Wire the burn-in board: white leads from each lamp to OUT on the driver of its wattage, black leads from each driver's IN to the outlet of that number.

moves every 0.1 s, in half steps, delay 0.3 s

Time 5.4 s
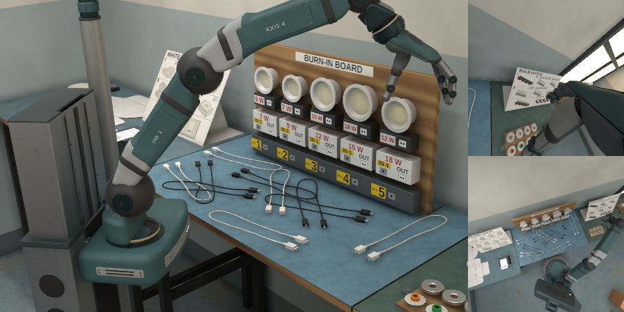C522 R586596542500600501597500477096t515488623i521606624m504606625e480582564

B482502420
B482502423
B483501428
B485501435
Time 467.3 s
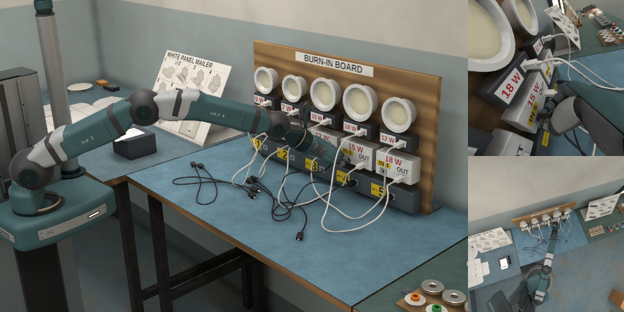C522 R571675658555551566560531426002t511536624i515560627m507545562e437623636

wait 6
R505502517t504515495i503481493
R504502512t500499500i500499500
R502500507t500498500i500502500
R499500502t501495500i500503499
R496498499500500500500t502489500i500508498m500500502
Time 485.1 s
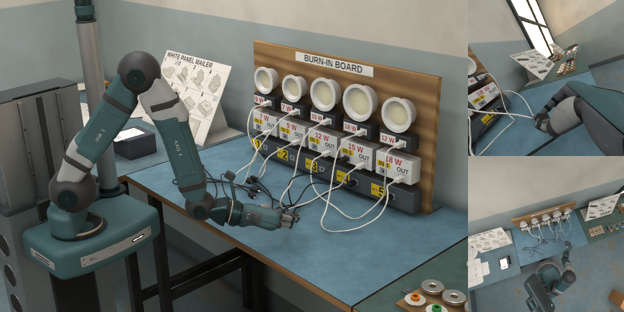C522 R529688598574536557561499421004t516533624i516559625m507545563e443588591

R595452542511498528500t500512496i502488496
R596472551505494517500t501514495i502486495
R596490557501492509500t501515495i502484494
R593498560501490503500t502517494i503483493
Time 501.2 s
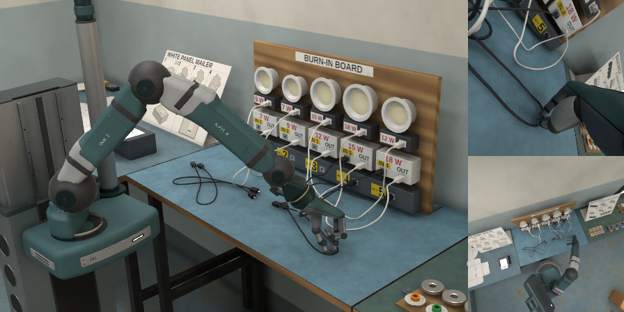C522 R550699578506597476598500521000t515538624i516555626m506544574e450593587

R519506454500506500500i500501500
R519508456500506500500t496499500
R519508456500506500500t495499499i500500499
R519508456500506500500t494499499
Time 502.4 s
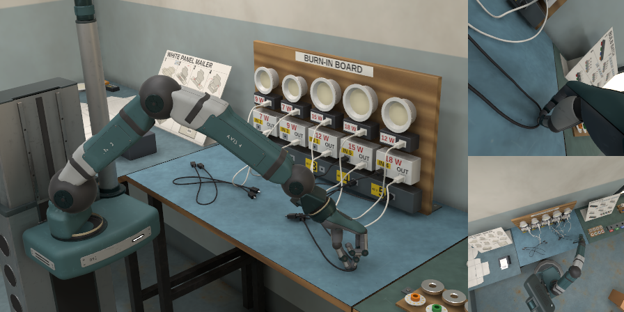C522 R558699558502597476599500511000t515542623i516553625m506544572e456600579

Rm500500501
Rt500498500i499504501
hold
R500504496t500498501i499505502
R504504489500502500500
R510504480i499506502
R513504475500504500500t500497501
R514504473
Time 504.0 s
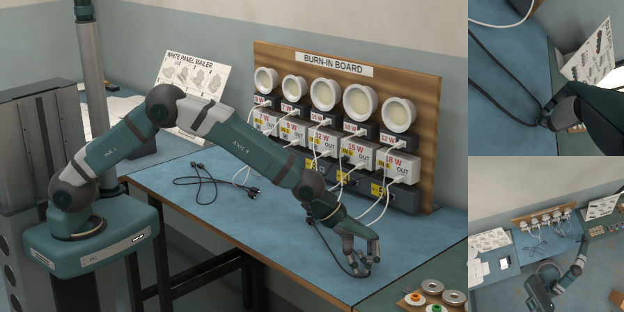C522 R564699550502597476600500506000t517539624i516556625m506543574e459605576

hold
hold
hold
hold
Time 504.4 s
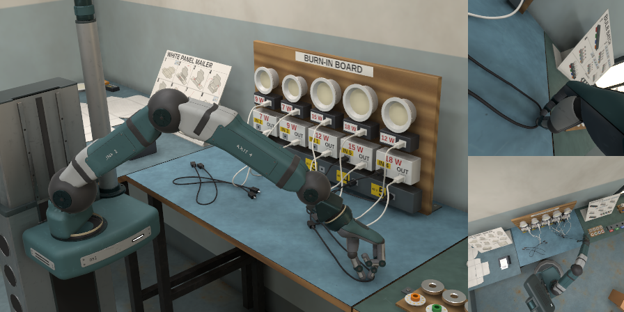C522 R565699547501597476600500505000t516539624i516556625m506544574e460607575

hold
R502506488t500499501
R504506482500502500500t500500501
R506506479
R506506477500502500500t499500500
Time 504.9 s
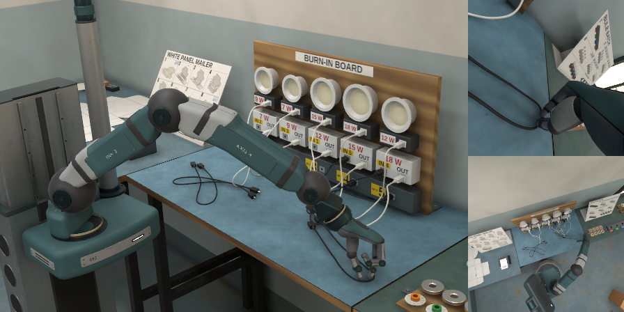C522 R565699547501597476600500505000t514536624i516555626m506544574e460606575

R508508477500504500500
R506508477
R506508477i499504501
R506508477500502500500t497499500
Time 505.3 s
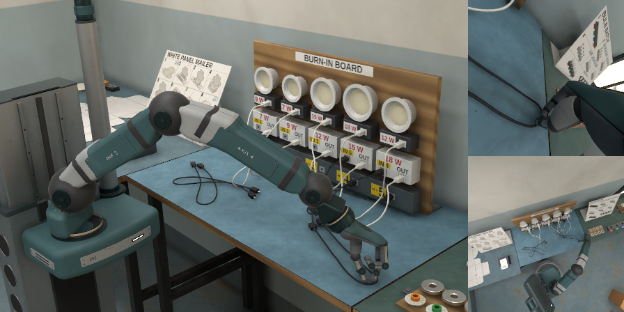C522 R567699543501597476600500503000t516538625i516556626m506544574e461608573

hold
hold
Rt497499500i499503501
hold
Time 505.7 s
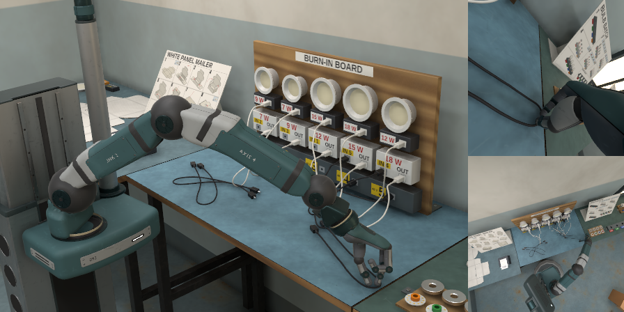C522 R568699540501597476600500501000t516538625i516557626m506544574e462610572

Rt497499500
R500506494
hold
Rt501500500i499504500
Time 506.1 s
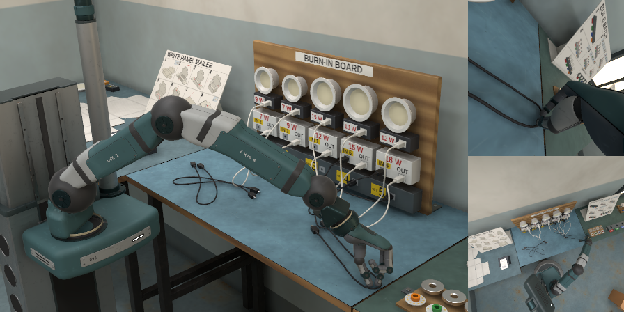C522 R568699540501597476600499501000t514538624i516556626m506544574e462610572

Rt502501500i499504500
hold
R499506497t502501500
R495506507
R490504515501498503500t502501500i499502501
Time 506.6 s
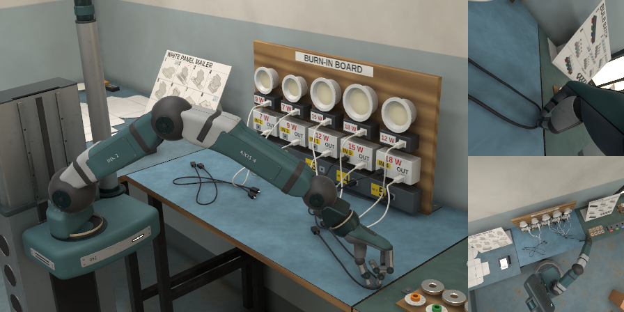C522 R568699540501597476600499501000t513537624i516556626m506544574e462610572

R489490524
R489472524500496500500
R494450517i500498499
R494444511t500499500i501497499
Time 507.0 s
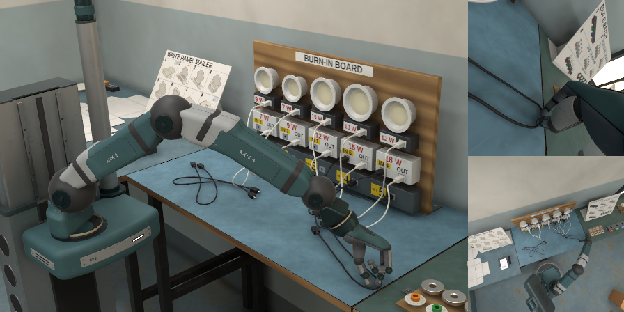C522 R567699541501597476600500502000t515539624i516558626m506544574e462609572

R498462506
hold
R500498500i500499500
hold
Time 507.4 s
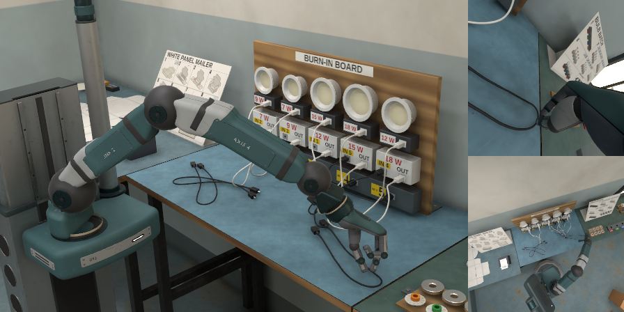C522 R566692544502597476600499504000t516539624i516557626m506544574e458604574

R495496509t500494500i499506500
R477482549504498501500t500488500i499512500
R458468595508496501500
R444458622511496500500
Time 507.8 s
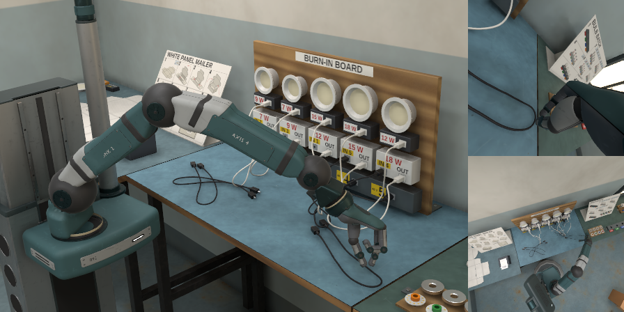C522 R565689545501597476600500504000t515538624i516556626m506544574e458603575

R442458628513496500500
R442458628512494502500
R444458628512492502500
R443460630512492502500
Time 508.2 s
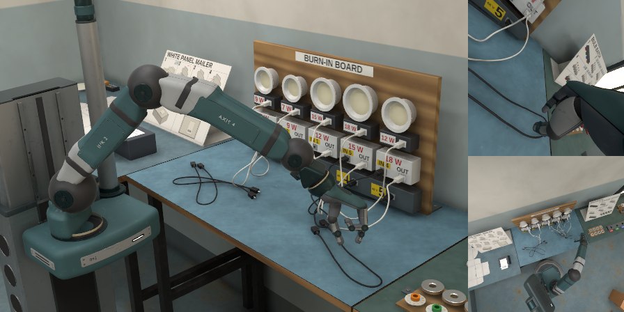C522 R557683564502598481600499506014t515527624i516567626m506544574e450594581

R446472627512492502500
R465518606509492503500
R486560578508494503500
R499558544
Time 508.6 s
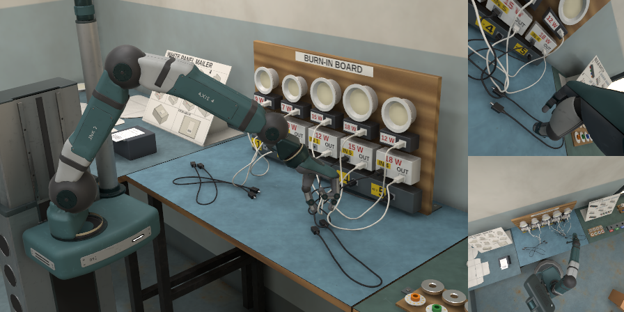C522 R545674589502599489599499511014t515526624i515567626m506544574e437585590

R499524519
hold
hold
hold
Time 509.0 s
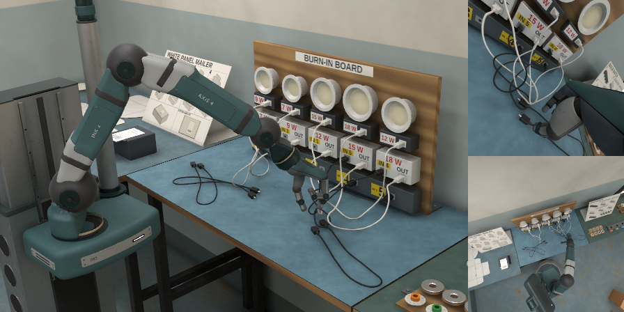C522 R542683602501600493599500514014t515526624i515567626m506544574e437584594

hold
hold
R505528504
R511554506500498500500
R512566507
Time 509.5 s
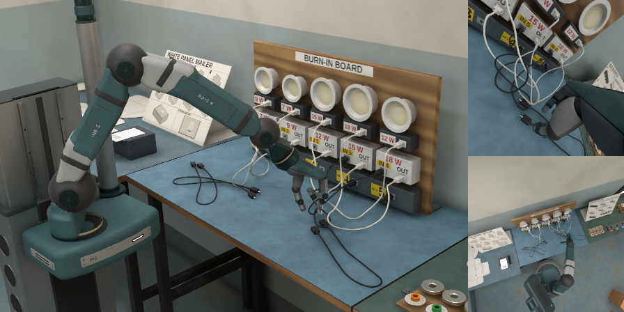C522 R541683603501600493599500514014t515526624i515567626m506544574e437585594

R509558503
R504548501
R500538500
R500522500
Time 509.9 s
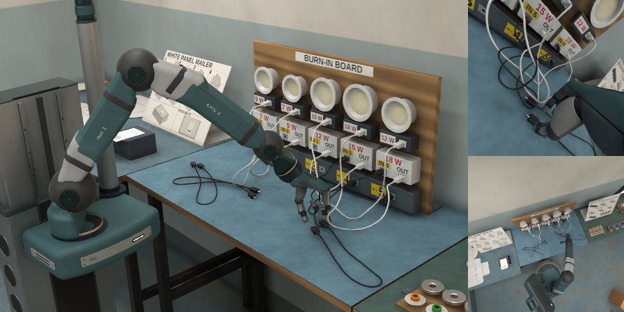C522 R543693604501600493599500515014t515526624i515567626m506544574e442588595

hold
hold
hold
Ri499501500
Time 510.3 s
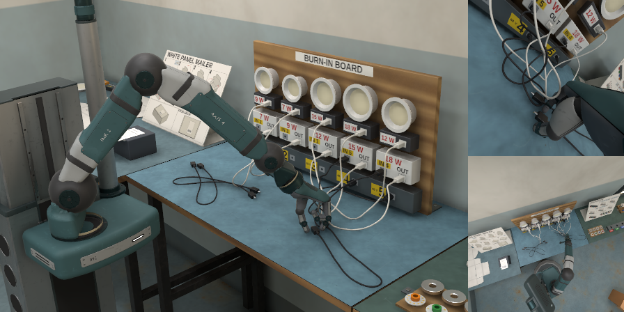C522 R544699604501600493599500515014t515526624i516567625m506544574e447591595

Rt499500500
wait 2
Rt500505500i500495500
hold
Rt500506500i501495500
Rt500505500i501494500
Rt500505500i501494500
Rt500506500i500494500
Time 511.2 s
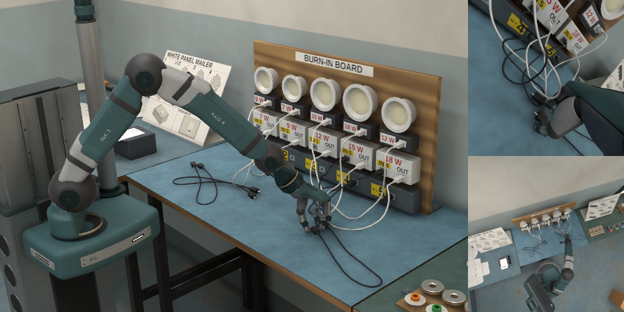C522 R544699604501600493599500515011t515528625i515565626m506543574e447591595

Rt500502499i500497499
Rt501505498i501494498m500500499
Rt501507497i501492497m500500497
hold
R497502497506510502500t500507498m500500497
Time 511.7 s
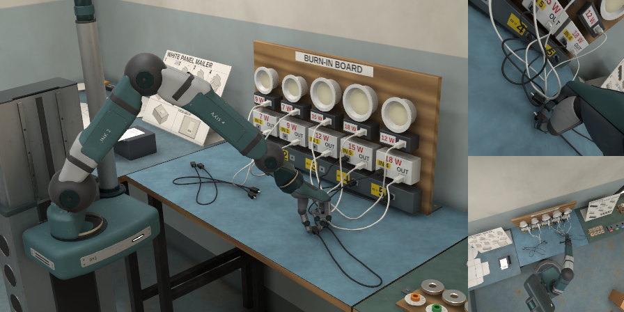C522 R544699604502600493599499515005t515532625i515560626m506543574e447591595

R498502495518526503500m500500497
R498502493528538500500
R498502493530542498500i501493498m500500497
R498502493531542497500
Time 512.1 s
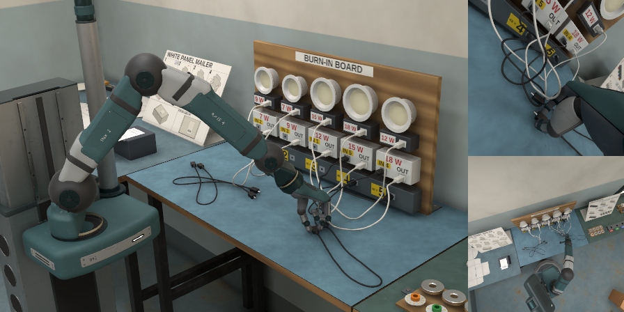C522 R544699604502600493599499515004t515533624i516559626m506544572e447591595

R496502492532542495500t502507499m500500497
R496502492533542493500
R496504492534540489500m500500497
R496506494533538487500
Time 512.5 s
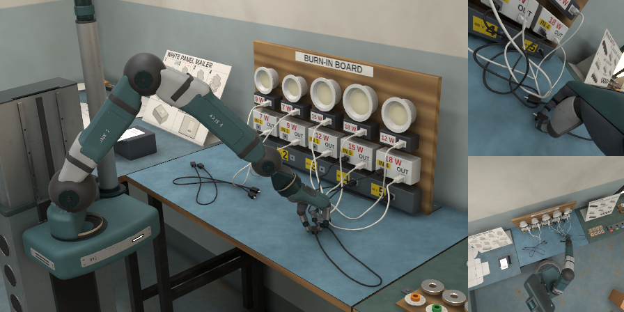C522 R544699604503599514599499485004t514533624i516559626m506544568e446590594

R494508493533538485500
R493508495535536481500
R493510495534534476500
R496510494535530475500
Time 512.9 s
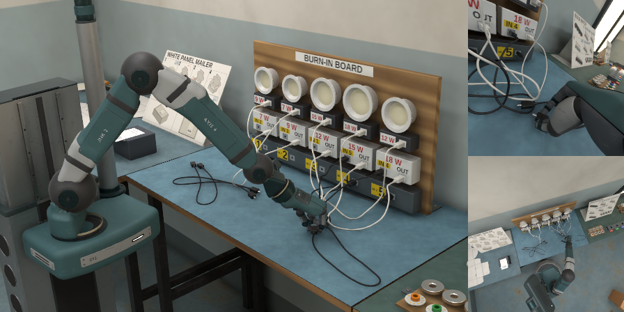C522 R544699603517592534591499458004t514533624i516559626m506544565e445590593

R496510492534528472500
R498512493535524468500
R498512493534522466500
R498512493535518464500
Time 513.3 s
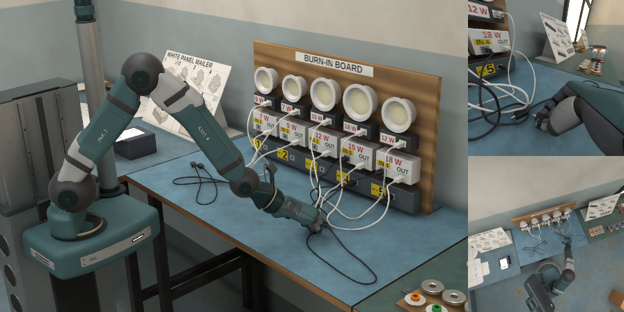C522 R543699603540578549578499437004t516533625i516559626m506544565e446590593

R501512492534516461500
R501510492526512469500
R500506494514506484500
hold
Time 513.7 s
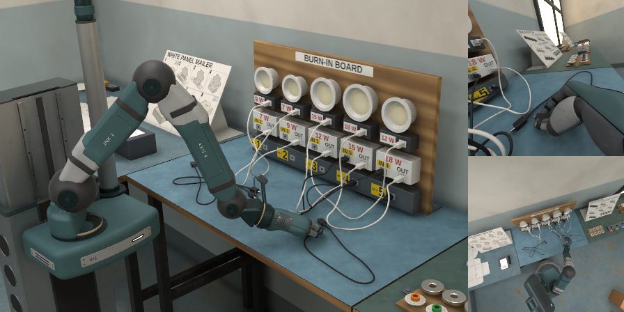C522 R544700602563553557567500426004t516533625i516559626m506544565e452595592

R500502500501500498500
hold
hold
Rt500513496i502488496
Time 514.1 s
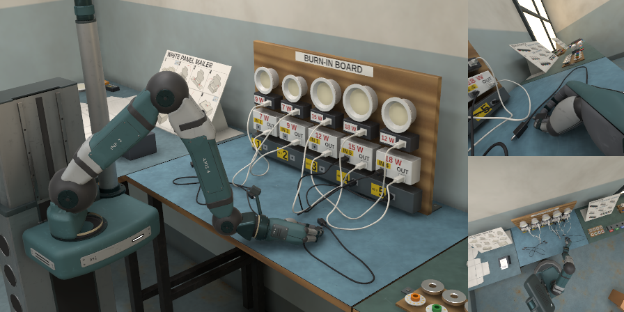C522 R544700601572536559563500422004t516532625i516559625m506544565e458601592

R499496497t500519493i503482493
R492476493500502500500t500520493i503481493m500501499
R485454488
R481440487500502500500m500501499
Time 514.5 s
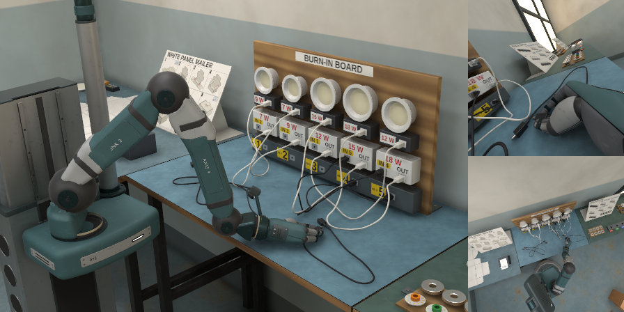C522 R544700601573536559563500422004t516532625i516559625m506544565e458601592

R483442487500502500500m500500499
R488464491500502500500
R495486496
hold
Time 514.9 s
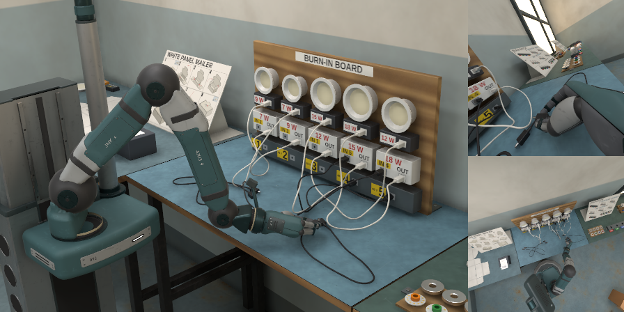C522 R542693599573536558562500421003t515533624i516559626m506545564e452595591

hold
hold
hold
hold
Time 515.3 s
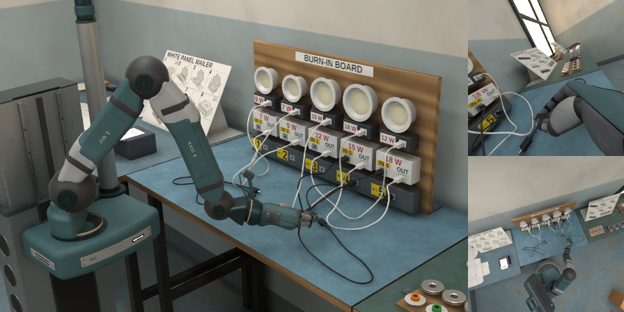C522 R540688598574536557561500421003t515533624i516559626m506545563e448591591

B494500500
B482500500
B466500500
B454500500
B444500500
B439500500
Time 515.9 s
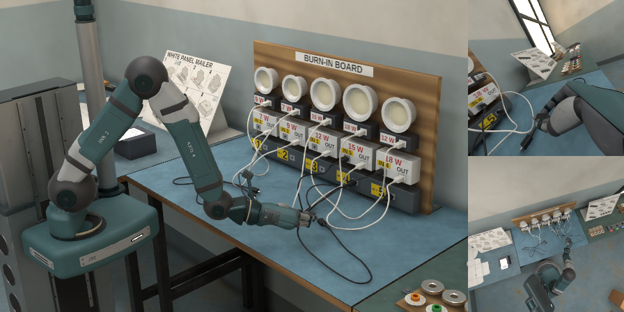C522 R539688600574536557561500421003t515533624i516559626m506545563e446592593

B436500500
B438500501
B444500501
B454500500
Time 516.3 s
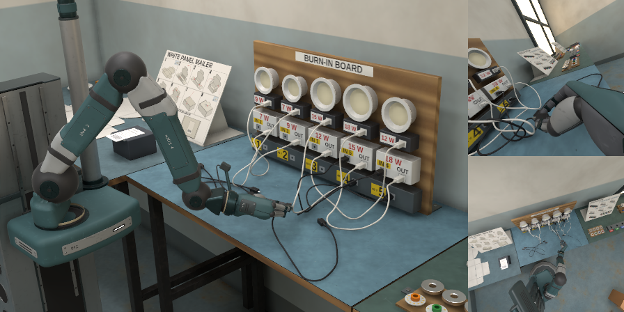C522 R523688616574536557561500421003t515533624i516559626m506545563e431592608

B465500500
B479500500
hold
hold
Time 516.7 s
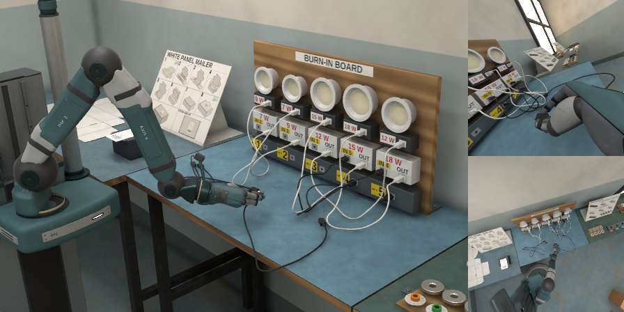C522 R508688631574536557561499421003t515533624i516559626m506545563e414592625

hold
hold
hold
hold
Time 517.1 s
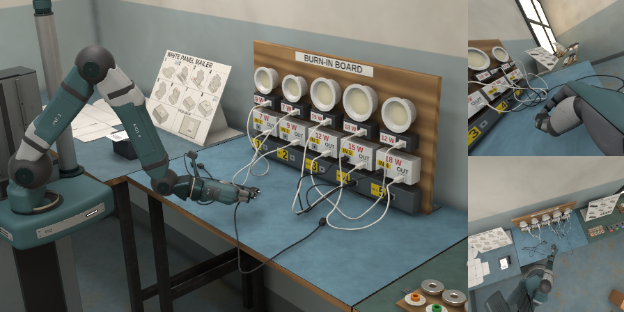C522 R503688636574536557561500421003t515533624i516559626m506545563e411592629

hold
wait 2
R521494523513500518500
R541488549525500535500
R550482566531500543500
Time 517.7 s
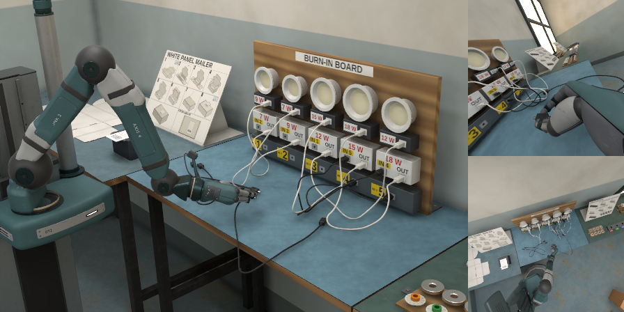C522 R503688636574536557561500421003t515533624i516559626m506545563e411592629

R552484566528502545500
R562486570525504543500
R571494573520504539500
R580502572511500528500
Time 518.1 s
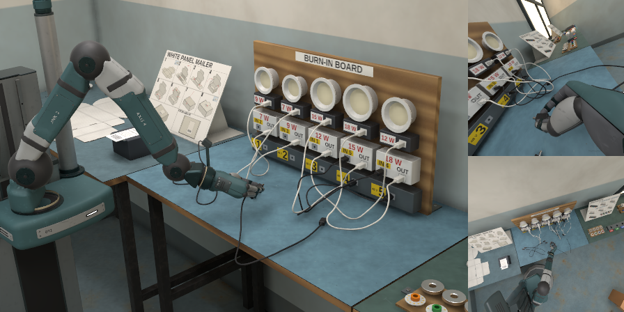C522 R509687643568540562560518422003t515533624i516559626m506545563e407589631

R583510565506496517500
R582514556
R578518548501494503500
R573518533
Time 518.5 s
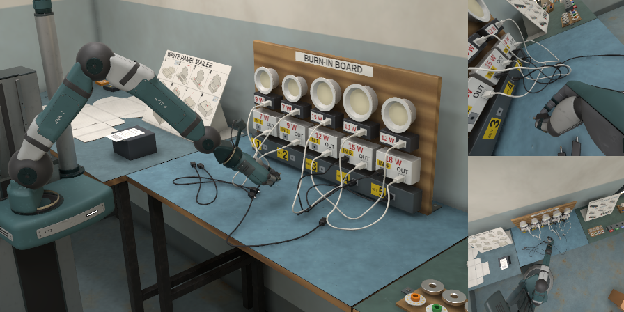C522 R524685659556548568548548426003t515533624i516559626m506545563e411592637

R566518522
R559516513
R550514510
R537508509
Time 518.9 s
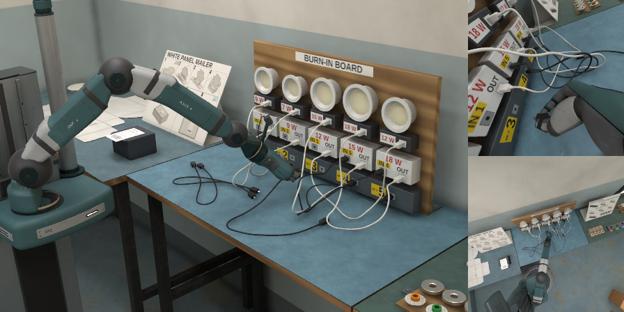C522 R540689670552550570548550428003t515533624i516559626m506545563e422604641

R526502512499498497500
R514498507
hold
hold
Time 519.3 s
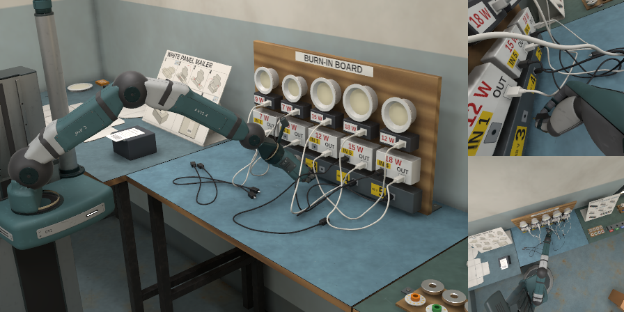C522 R550691673551549570549550429003t515533624i516559626m506545563e429613643

hold
hold
R500500500
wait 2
R506498502499498504500
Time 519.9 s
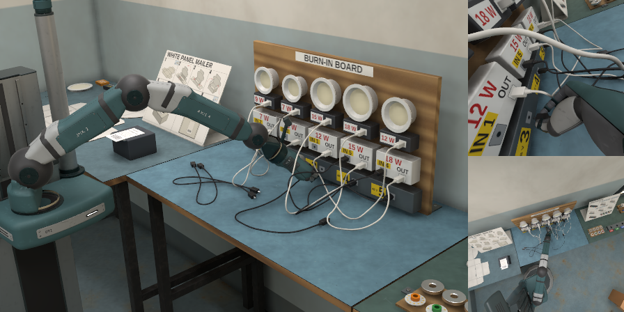C522 R552691674551549570550550429003t515533624i516559626m506545563e430615643

R511498504495496507500
R511500504
R508500503
R503498503
R503500503
R503500503
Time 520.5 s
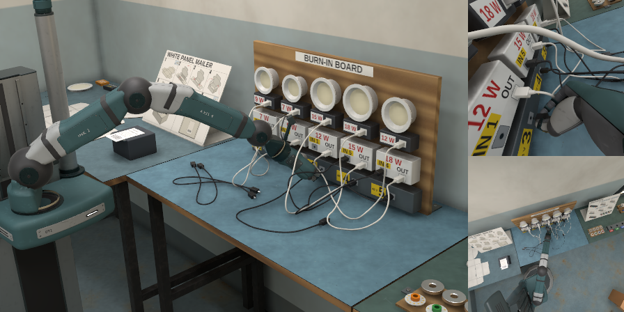C522 R554691675549552570550550429003t515533624i516559626m506545563e431617643

R503500503
R503498503
R503500503
R503500503
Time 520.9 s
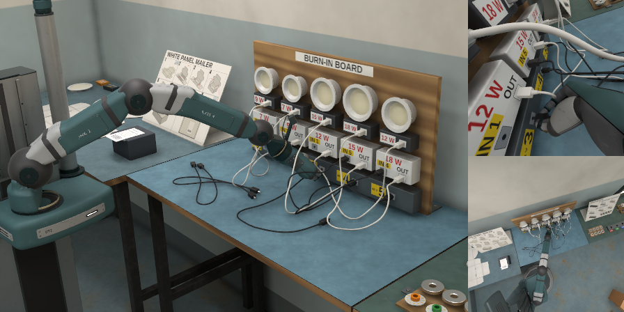C522 R554691676549552570550550429003t515533624i516559626m506545563e432618644

hold
hold
hold
hold
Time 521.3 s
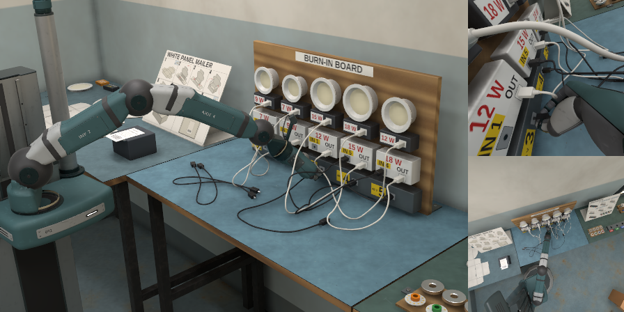C522 R555691676548552570550550429003t514534624i516559626m506545563e432619644

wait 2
R502502501t504527489i505473487
R503506499t504531487i506470485
hold
Rt505531486i506470484
R500498504499498502500
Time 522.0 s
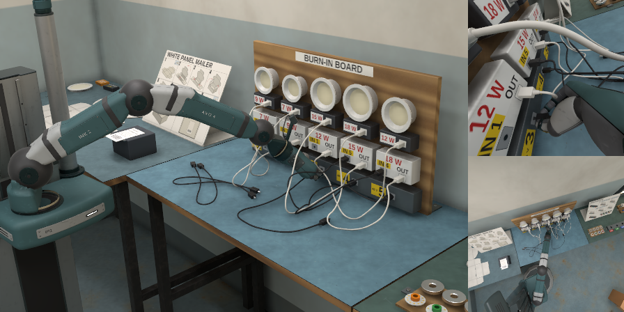C522 R555691676548552570550550429003t514534624i516558626m506545563e432619644

R500498511
R500498513500498500500
R501498513
hold
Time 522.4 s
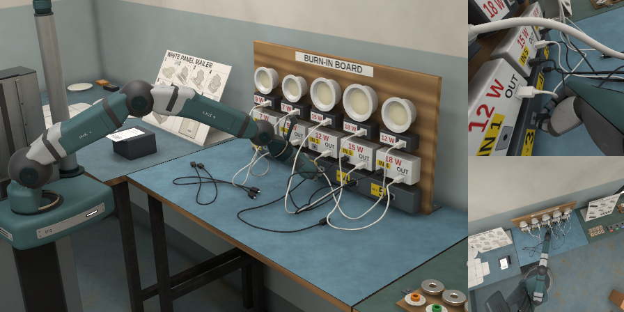C522 R555692676548553570550550429002t513534624i516558625m506545563e432619644

hold
hold
R502500511
hold
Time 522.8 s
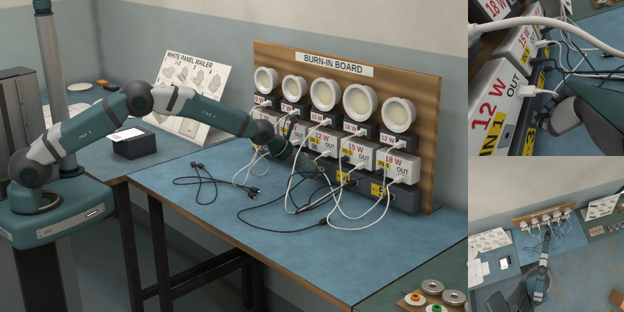C522 R555691677548552570550550429002t513535624i516559626m506545563e432619644

hold
hold
R502498507
hold
hold
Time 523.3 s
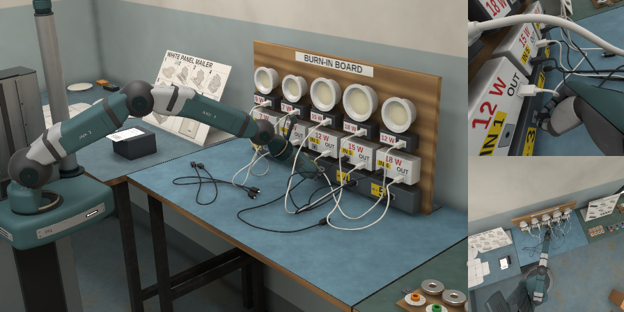C522 R555692677548552571550550429002t514536624i516560626m506545563e432619644

hold
R505496515500498500500
R509492521
R511492523
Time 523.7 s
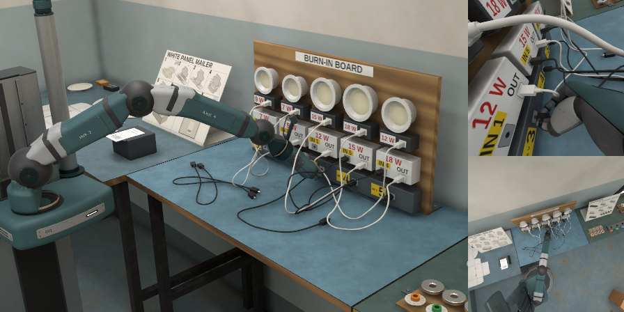C522 R555692677548552571550550429002t514536624i516560626m506545563e432619644

R510496519
R508498518
R506498519499498497500
R508498520
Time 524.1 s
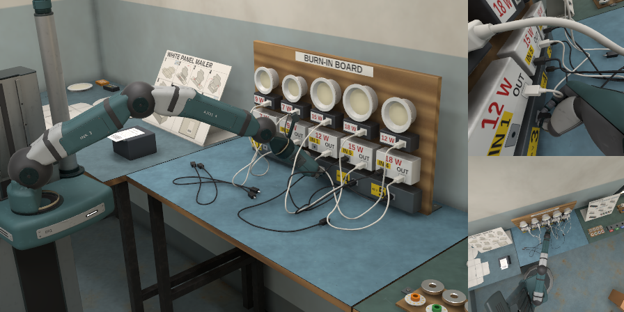C522 R556691678547553571550550429001t513537623i515561626m506545563e433620645

R509498521501498498500
R509498521501498498500
R511498523
hold
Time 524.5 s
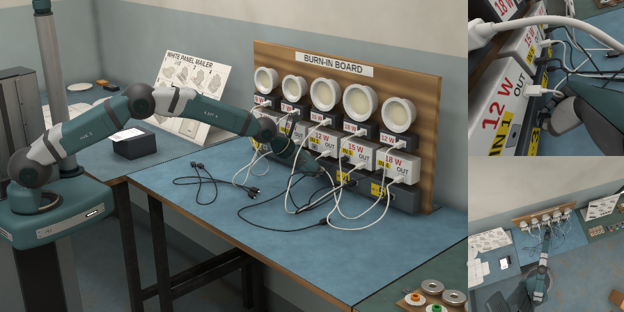C522 R556691678547553571550550429001t513537623i515560626m506545563e433621645

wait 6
R508500518t505525489i506470486
R506500513t504512496i503484494m500499505
R503500510501500498500t502496500i500501499m500499509
R502500505t502490501i500507500m500499506
